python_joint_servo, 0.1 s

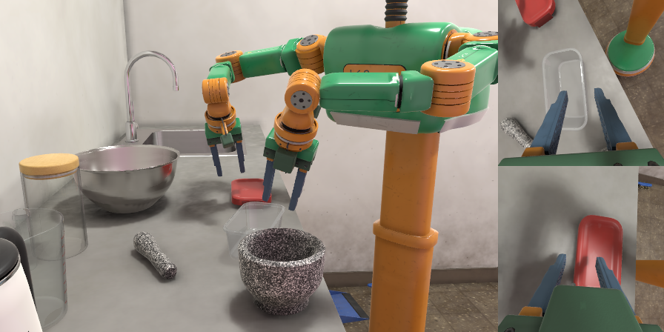R joints 57 78 -72 119 -98 107 -6, 205 -332 82, -40 -22 -89, -70 70 14, 45. L joints 79 8 -85 70 -78 78 -100, 352 -60 107, -24 -37 -90, -41 88 -26, 40. Torso joints 908. Camera 960 418 378, -71 -65 -26, -67 74 -1
right.servo_j([0.986, 1.364, -1.257, 2.071, -1.704, 1.866, -0.106])
right.gripper.move(0.045)
left.servo_j([1.384, 0.147, -1.479, 1.218, -1.353, 1.354, -1.743])
left.gripper.move(0.040)
torso.move(0.908)

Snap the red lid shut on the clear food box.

right.servo_j([0.921, 1.405, -1.297, 2.089, -1.766, 1.778, -0.129])
left.servo_j([1.385, 0.145, -1.478, 1.213, -1.351, 1.357, -1.744])
